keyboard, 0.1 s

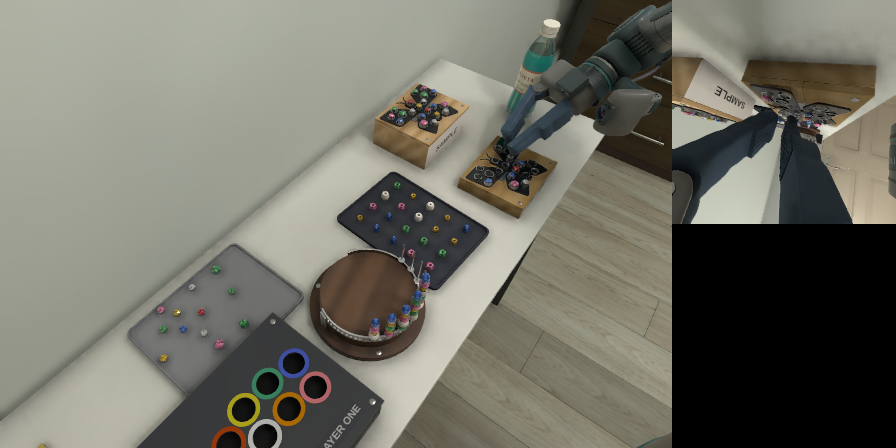R 292 507 575, -76 51 -40, 46 0 -89, 10. Base. Camera 565, 0 78 63, 100 0 0

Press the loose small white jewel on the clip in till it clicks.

> f3 s1
